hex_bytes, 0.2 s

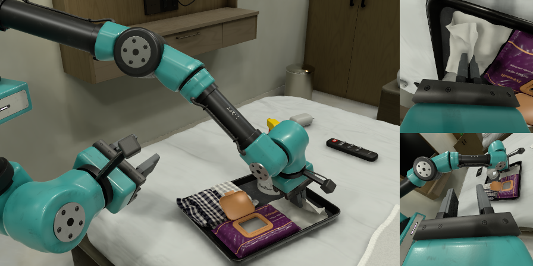R -107 334 607, 51 0 86, 75 50 -44, 40. L 237 627 892, 25 96 16, -80 29 -52, 2. Camera 1170, -1 44 90, 100 2 0

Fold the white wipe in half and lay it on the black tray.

80080080080080080093D80887484E7DC7F77E7FFF
